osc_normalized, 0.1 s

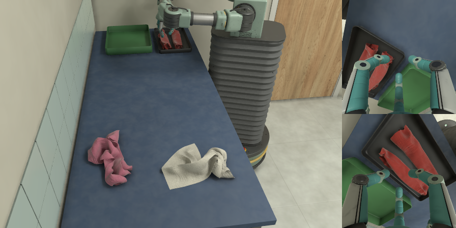R 558 -187 141, -3 -2 -100, -58 82 0, 48, tips 0 -32 146, 28 16 146, -28 16 146. L 503 61 143, -3 -1 -100, 14 99 -1, 48, tips 0 32 146, 28 -16 146, -28 -16 147. Base. Camera 82 1796 874, 17 -78 -61, -98 -21 0

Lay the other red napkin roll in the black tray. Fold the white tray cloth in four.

[-0.012, 0.021, 0.024, 0.006, -0.009, 0.025, 0.32, 0.000, 0.000, 0.000, 0.000, 0.000, 0.000, 0.000, 0.000, 0.000, 0.001, 0.023, 0.020, -0.001, -0.008, -0.038, 0.32, 0.000, 0.000, 0.000, 0.000, 0.000, 0.000, 0.000, 0.000, 0.000, 0.000, 0.000, 0.000]
